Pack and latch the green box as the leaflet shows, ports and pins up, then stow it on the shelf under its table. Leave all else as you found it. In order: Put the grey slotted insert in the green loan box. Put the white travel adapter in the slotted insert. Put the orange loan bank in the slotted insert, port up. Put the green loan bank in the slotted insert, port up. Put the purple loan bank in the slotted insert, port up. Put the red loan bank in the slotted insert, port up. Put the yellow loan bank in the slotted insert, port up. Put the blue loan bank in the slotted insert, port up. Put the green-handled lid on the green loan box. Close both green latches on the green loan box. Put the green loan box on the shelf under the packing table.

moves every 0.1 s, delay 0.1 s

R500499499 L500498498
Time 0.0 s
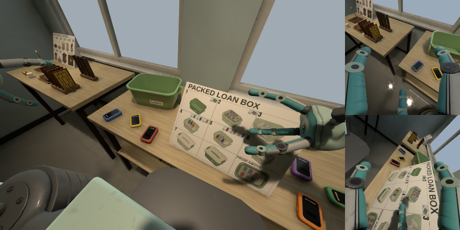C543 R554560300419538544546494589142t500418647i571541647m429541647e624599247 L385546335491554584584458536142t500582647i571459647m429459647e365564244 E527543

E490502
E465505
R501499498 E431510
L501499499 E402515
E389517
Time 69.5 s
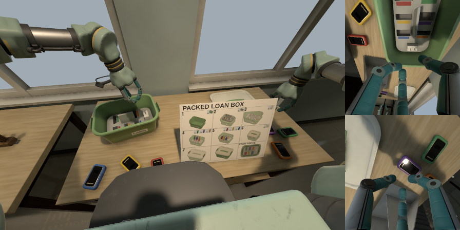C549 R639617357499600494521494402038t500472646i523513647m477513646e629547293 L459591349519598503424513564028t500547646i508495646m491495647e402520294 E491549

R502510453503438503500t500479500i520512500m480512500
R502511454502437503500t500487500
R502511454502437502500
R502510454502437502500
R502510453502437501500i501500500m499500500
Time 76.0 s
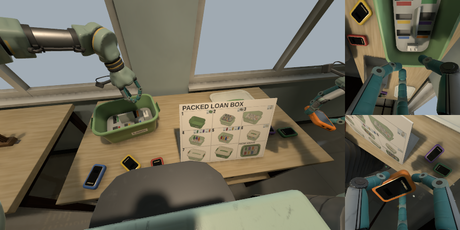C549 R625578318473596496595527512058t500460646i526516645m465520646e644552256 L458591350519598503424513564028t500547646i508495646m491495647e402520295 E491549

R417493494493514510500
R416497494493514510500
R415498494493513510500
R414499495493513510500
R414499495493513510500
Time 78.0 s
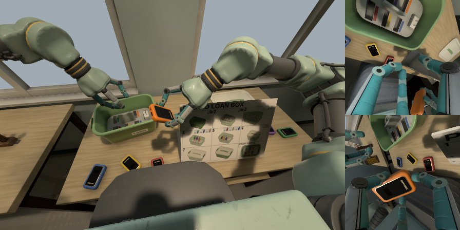C549 R496576311430570488560549437058t500460646i527515645m465521646e608549314 L451580327540591507529480594028t500547646i508495646m491495647e379524275 E491549

R418514495487511510500 L486481461528552494500
R431529495486511511500 L487483462530551495500
R451549496485510511500 L490485462531550495500e477518462
R473553497488508509500 L498496467528544496500e483517471
R489539498492506506500 L509510476521534497500e490516486
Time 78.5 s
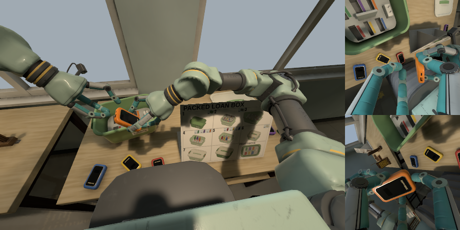C549 R469586310420559486545542421058t500460646i527515645m465521646e585561327 L447574313552585510575449541028t500547646i508495646m491495647e368531259 E491549

L515517486513522498500e496513499
L513514493507512499500
L507508497503505499500
hold
hold
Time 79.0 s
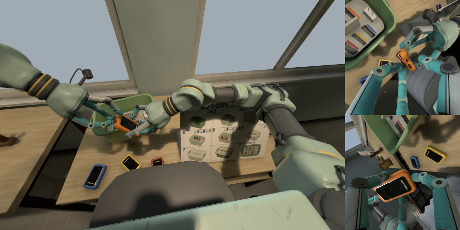C549 R467593310418555487540539417058t500460646i527515645m465521646e584571325 L450578308557582509581443513028t500547646i508495646m491495647e365535255 E491549

hold
Rt499516496i498499500m516481493
R501499499
hold
R502500500 L503499500
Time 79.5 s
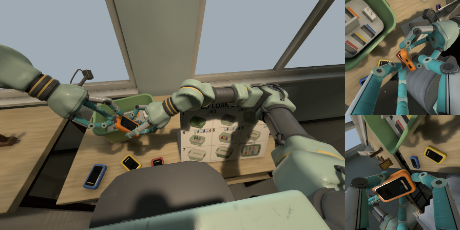C549 R467593310418555487540540417059t500460646i527515646m465521646e584571326 L450578308557582509581442513028t500547646i508495646m491495647e365535255 E491549

hold
hold
hold
hold
Lt500494500
Lt500492500
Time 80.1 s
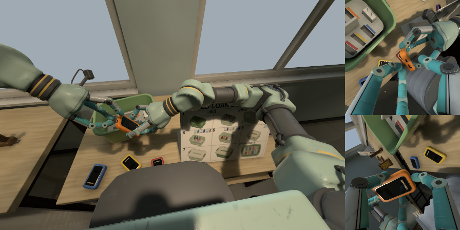C549 R467593310418555487540539417059t500460646i527515646m465521646e584571325 L450578308557582509581442513028t500547646i508495646m491495647e365535256 E491549

hold
hold
hold
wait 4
L508507500498502501500t500496500i496502500m504503500
L513514500497503501500
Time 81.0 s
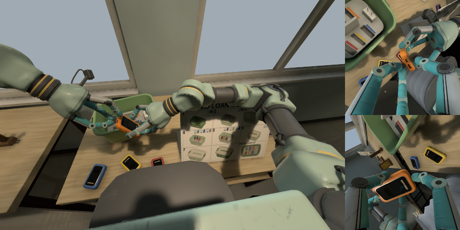C549 R467593310418555487540540417059t500460646i527515646m465521646e584571325 L450578308557582509581442513023t500539646i508495646m491495647e365535256 E491549

L515517500497503501500t500496500i496503500m505503500
L512513500t500496500
L508506499t500496500
L505501499t500496500
L504498499t500496500
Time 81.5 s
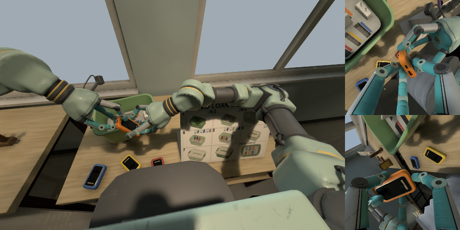C549 R467593310418555487540539417059t500460646i527515646m465521646e584571325 L454583309556583505582444512015t500532646i507498648m494498648e367536261 E491549

Lt500496501
Lt500496500
L503498499t500495500
Lt500494500
L502498499t500495498i491504495m510505494
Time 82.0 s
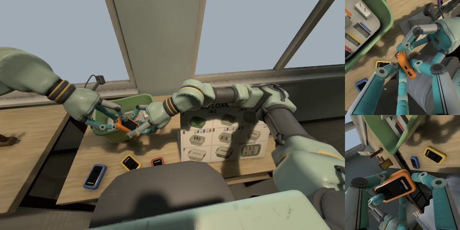C549 R467593310418555487540540417059t500460646i527515646m465521646e585571325 L455583309556582505582444512011t500527647i507497648m494497648e367535262 E491549

Lt500486493i479512485m522512484
Lt500477488i470517474m531518473
Lt500476487i468518471m533518470
Lt500476488
Rt499512497i499499499m512485495
Rt500504499i500499500m504495499 Lm532518471
R502499499t500499500i501500500m499500500
R503498499t500498500i502501500m498501500
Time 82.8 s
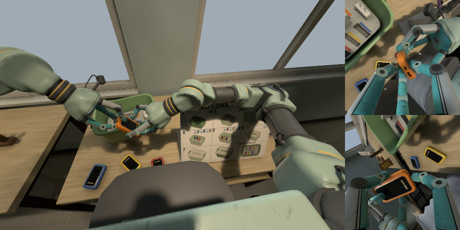C549 R467593310418555487540540417060t500459646i528515646m464521646e584571325 L455583309556583505582444512007t500524646i505498647m495498647e367535262 E491549

R505496499t500497500i503502500m497501500
R515489501t500497500i504503500m497502500e515490496
R526479502t500488500i516510500m490505500e526481493 L500499503500499501500
R533464504501501498500t500488500i516510500 L496500522498498507500
R536454503502501495500t500493500i513508500m494503500 L492500545496495514500
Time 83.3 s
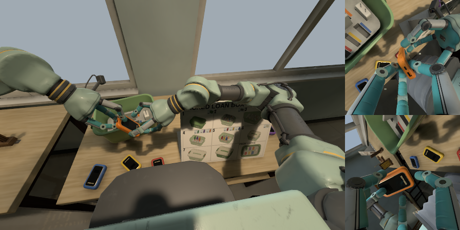C549 R472590311418555487540540417080t500450647i538521646m457525646e588569324 L455583309556583505582444512007t500524646i505498647m495498647e368535262 E491549

R547457504503502491500 L489500565495494519500e540471550
R560468506504503489500 L487500575495492522500
R572482507504503488500 L486501577495492523500
R577491507504503488500 L486500577496491523500
R579497507504503488500 L486500577497491523500
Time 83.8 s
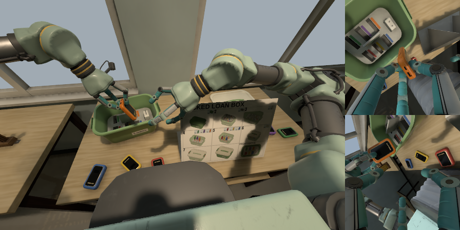C549 R490578313424564492541539418092t500446646i546527646m453527646e604554318 L450585332536593502591464522007t500524646i505498647m495498647e381526278 E491549

R579500507504503488500 L486502576497491523500
R579501507504503488500 L486509572498492522500
R574501507504503488500 L487519564498493520500
R554501504503502491500 L491535544500495515500
R531500501 L494548524
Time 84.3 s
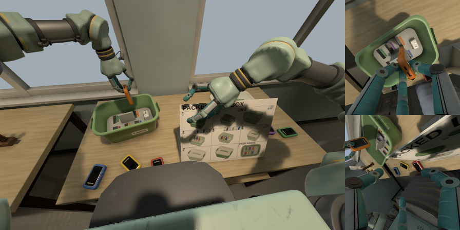C549 R523578318435576500543537418092t500446646i547527646m453527646e624550299 L442589363505600499594495534007t500524646i505498647m495498647e406522298 E491549

L496559509
L496560502
L498545499
R499499499
L500509498
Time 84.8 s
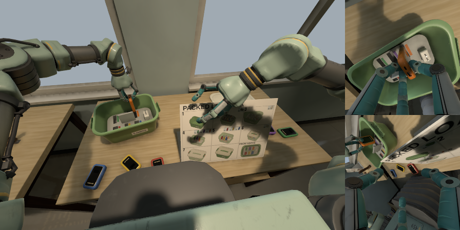C549 R528578318438578501544536418092t500446646i547527646m453527646e629550294 L441609367500600500593500536007t500524646i505498647m495498647e412534304 E491549

hold
hold
hold
hold
hold
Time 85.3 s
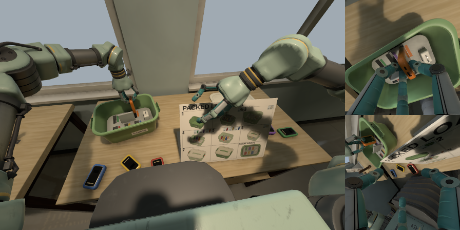C549 R528579318438578501544536418092t500446647i547527646m453527646e629550294 L441611367500600500593500536007t500524646i505498647m495498647e411535305 E491549

hold
R498498499 L498498498
R497498499 L497498497
hold
hold
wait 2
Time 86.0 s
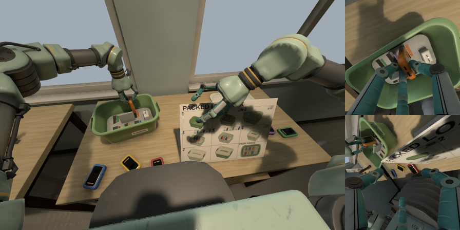C549 R528578318438578501544536418092t500446646i547527646m453527646e628550294 L441611367500600500593500536007t500524646i505498647m495498647e411535305 E491549

L500499498
L500503497499501500500
R499499498 L500508495
L500512495
L500514496499501500500
L500514497
L500515498
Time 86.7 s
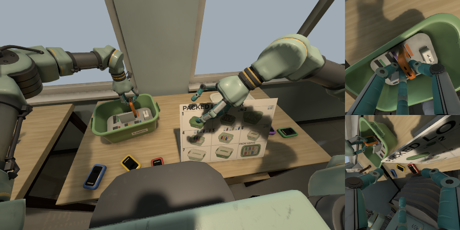C549 R528578318438578501544536418092t500446646i547527646m453527646e628550294 L441614366500600499594501535007t500524646i505498647m495498647e411537305 E491549

L499518498
L499521498
L499523498
L499523499
L500517499
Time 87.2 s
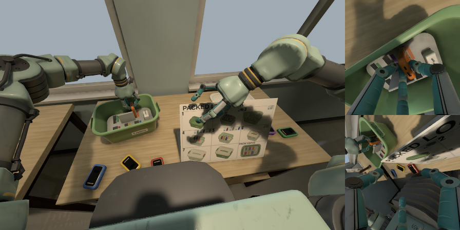C549 R528579318438578501544536418092t500446646i547527646m453527646e628550294 L441622366499600498594501534007t500524646i505498647m495498647e411542306 E491549

hold
hold
L499499498
hold
hold
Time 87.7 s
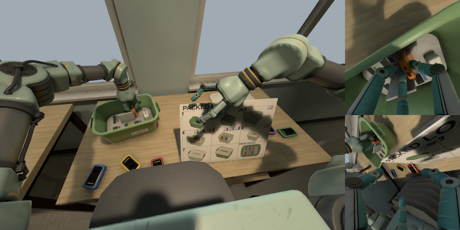C549 R528579318438578501544536418092t500446646i547527646m453527646e628550294 L441627366499600498594501534007t500524646i505498647m495498647e411545306 E491549

Lt500496497i484509488m517509487
Lt500514500i503497500m496497500
Lt500513499
Lt500513499m497496500
Lt500508500
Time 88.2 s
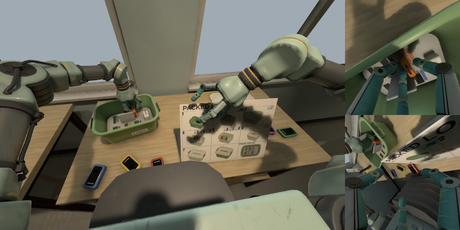C549 R528579318438578501544536418092t500446646i547527646m453527646e628550294 L441626366499600498594501534020t500536645i508496647m492496647e411545306 E491549

Lt500502501
hold
Lt500498501
Lt500499501
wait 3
R524497496497504497500t500502500i497498500m503498500 L499484498
